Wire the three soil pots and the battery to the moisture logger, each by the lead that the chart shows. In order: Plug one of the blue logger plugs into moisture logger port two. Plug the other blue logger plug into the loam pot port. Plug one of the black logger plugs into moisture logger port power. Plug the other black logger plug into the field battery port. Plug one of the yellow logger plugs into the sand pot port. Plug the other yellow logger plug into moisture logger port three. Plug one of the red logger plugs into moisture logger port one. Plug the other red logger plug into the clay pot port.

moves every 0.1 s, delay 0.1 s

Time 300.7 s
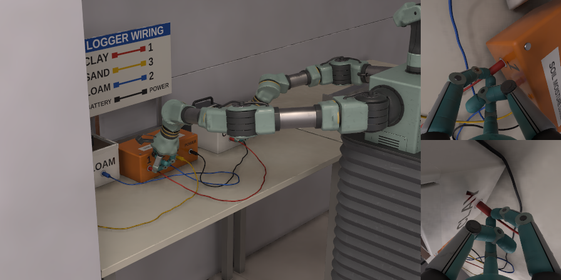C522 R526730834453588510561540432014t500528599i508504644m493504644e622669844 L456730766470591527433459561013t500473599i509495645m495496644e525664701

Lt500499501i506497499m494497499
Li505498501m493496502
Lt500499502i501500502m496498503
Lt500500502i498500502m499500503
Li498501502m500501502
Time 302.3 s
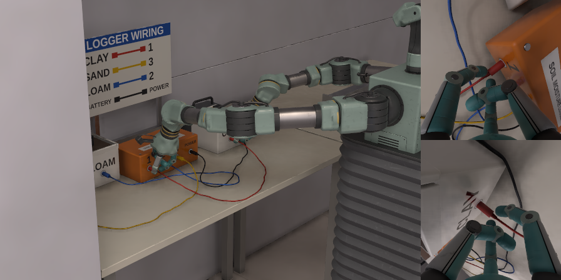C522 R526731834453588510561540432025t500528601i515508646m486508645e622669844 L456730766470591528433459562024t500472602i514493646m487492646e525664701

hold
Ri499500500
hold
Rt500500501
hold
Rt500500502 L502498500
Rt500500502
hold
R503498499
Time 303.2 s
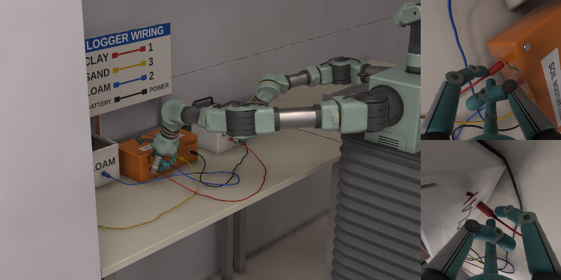C522 R526731834453588510561540432024t500528602i514508647m486508647e622669844 L456730766470591528433459562024t500472602i514493646m487492646e525664701

hold
hold
hold
R505495498 L504494498
R508491497500500499500 L507490495
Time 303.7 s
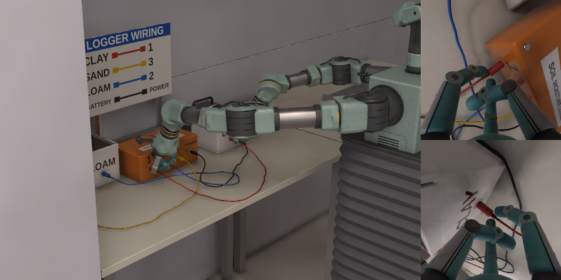C522 R526730834453588510561540432024t500528602i514508647m486508647e622669844 L456730766470591528433459562024t500472602i514493646m487492646e525664701

R513485494 L511484492
R517479492501500499500 L514479489
R522470488502500499500 L518470485
R526461486502500498500 L522462481
R528452482502500498500 L525452479
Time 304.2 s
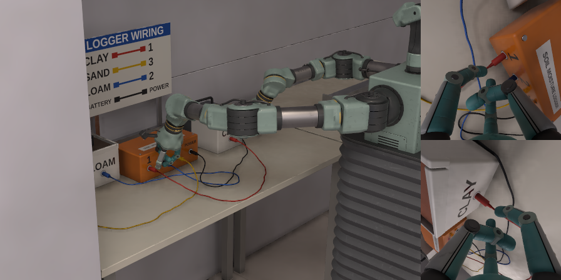C522 R532723831454588511561540432024t500528602i514508647m486508647e625664847 L461722762469591528433459561024t500472602i514493646m487492646e526661694

R528445480503500497500 L526446477
R525441478503500497500 L525442478
R522440478503500497500 L523442479
R516446479502500497500 L519447482
R512453481502499497500 L516454485
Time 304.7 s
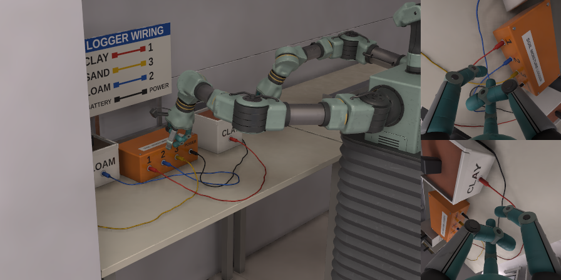C522 R542701823457589515563541434024t500528602i513508647m486508647e628646849 L470701753469591528433458561024t500472602i514493646m487492646e529652680

R507465483 L513465488
R505475485501500498500 L510475491
R503486491501500499500 L507485494
hold
hold
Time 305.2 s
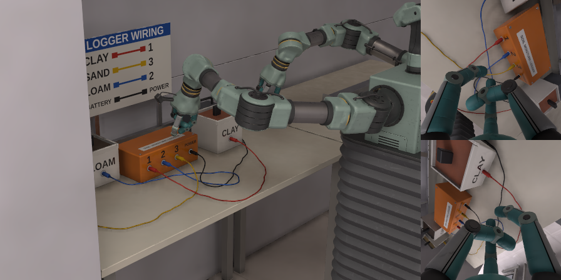C522 R544689816460590517564541435024t500528602i513508647m486508647e628635845 L474689748469591528433459561024t500472602i514493646m487492646e532648675

R502499500
hold
hold
hold
hold
hold
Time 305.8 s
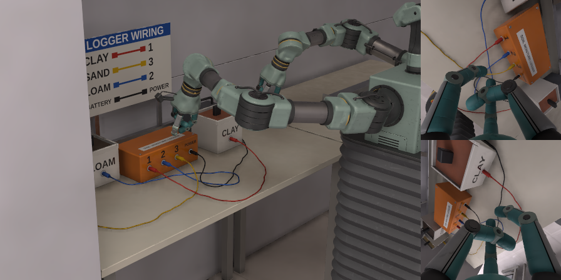C522 R544689816460590517564541435024t500528602i513508647m486508647e628635845 L474689748470591528433459562024t500472602i514493646m487492646e532648675

hold
hold
hold
hold
hold
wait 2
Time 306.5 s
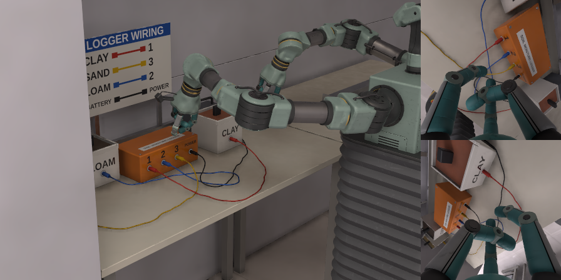C522 R544689816460590517564541435024t500528602i513508647m486508647e628635845 L474689749470591528433459562024t500472602i514493646m487492646e532648675

hold
hold
hold
hold
hold
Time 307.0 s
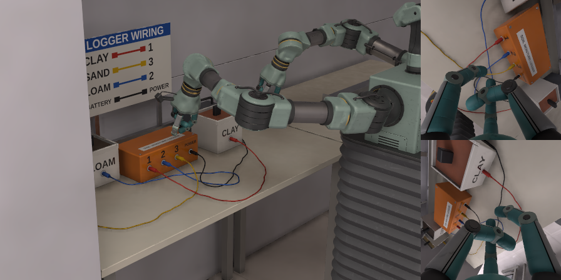C522 R544689816460590517564541435024t500528602i513508647m486508647e628635845 L474689749470591528433459562024t500472602i514493646m487492646e532648675

done
